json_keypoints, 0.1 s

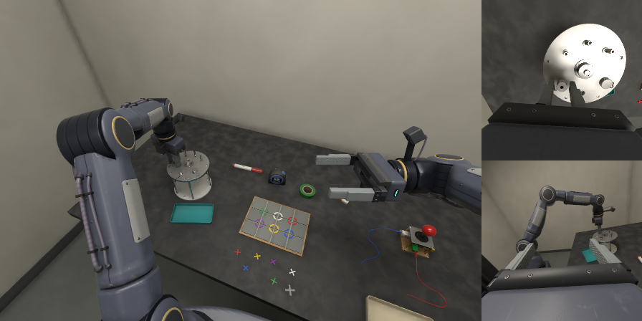R 400 -58 380, -22 97 -7, 95 20 -22, 110. L 540 436 143, 0 0 -100, -22 -98 0, 30. Camera 52 25 721, 69 21 -70, 29 -96 0
{"right": {"points": [426.8, -174.8, 388.6, 338.2, -71.1, 394.8, 462.1, -45.0, 365.6]}, "left": {"points": [540.3, 436.6, 263.1, 534.5, 412.1, 143.1, 545.6, 460.6, 143.0]}}

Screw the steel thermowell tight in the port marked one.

{"right": {"points": [426.8, -174.7, 388.6, 338.2, -71.1, 394.7, 462.2, -44.9, 365.6]}, "left": {"points": [540.2, 436.5, 263.0, 537.8, 426.6, 143.1, 542.3, 446.1, 143.0]}}
